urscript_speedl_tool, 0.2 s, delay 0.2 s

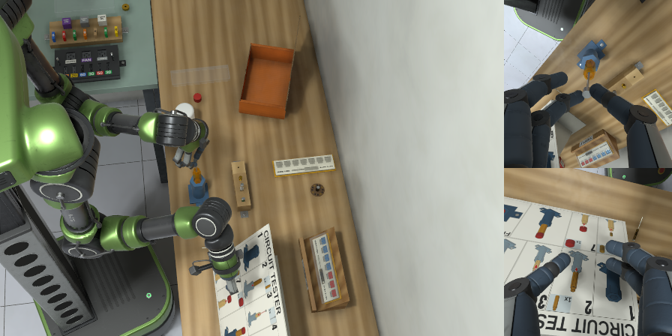R -10 1607 506, 0 100 0, -41 0 91, 42, tips 0 -30 145, 12 29 147, -12 29 146. L -100 1627 849, -2 100 -4, 67 4 74, 15, tips 0 11 145, 12 -32 147, -12 -11 147. Camera 2705, 3 89 45, 100 -4 0

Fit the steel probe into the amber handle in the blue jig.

speedl(in_tool([0.000, 0.000, 0.000, 0.00, 0.00, 0.00]), a=5) # right
rq_move(171) # right
set_thumb([0.000, 0.000, 0.000]) # right
set_index([0.000, 0.000, 0.000]) # right
set_middle([0.000, 0.000, 0.000]) # right
speedl(in_tool([-0.001, 0.004, 0.065, 0.00, 0.00, 0.00]), a=5) # left
rq_move(255) # left
set_thumb([0.000, 0.000, 0.000]) # left
set_index([0.000, 0.000, 0.000]) # left
set_middle([0.000, 0.000, 0.000]) # left
